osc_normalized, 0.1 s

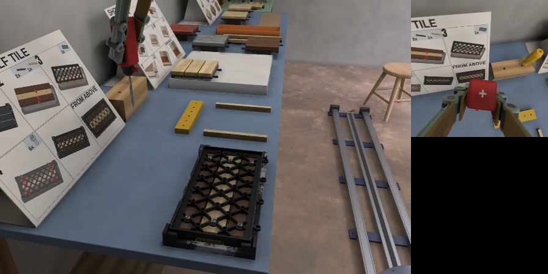R 923 -6 211, 36 -12 -92, -31 -95 1, 41. Camera 563 777 452, 18 -85 -50, -98 -21 -1

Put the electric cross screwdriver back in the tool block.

[0.079, -0.106, 0.006, -0.005, 0.012, 0.059, 0.64]
